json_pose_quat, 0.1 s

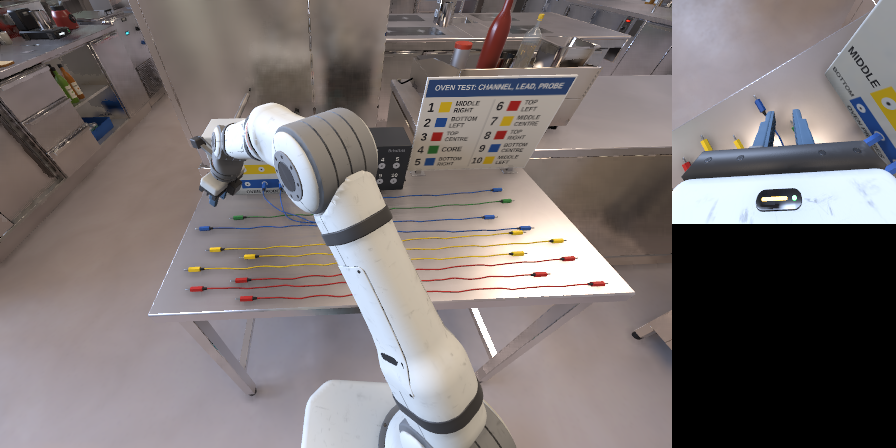R 572 515 93, 17 47 -86, 94 -35 -1, 24. Base. Head 3 46. Camera 5 154 591, 70 4 -72, 5 -100 0
{"arm": {"position": [0.572, 0.515, 0.093], "rotation": [0.151, -0.794, -0.549, -0.213], "gripper": 0.024}, "base": [0.000, 0.000, 0.000], "head": [0.054, 0.798]}

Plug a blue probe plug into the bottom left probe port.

{"arm": {"position": [0.558, 0.529, 0.087], "rotation": [0.168, -0.746, -0.613, -0.200]}}
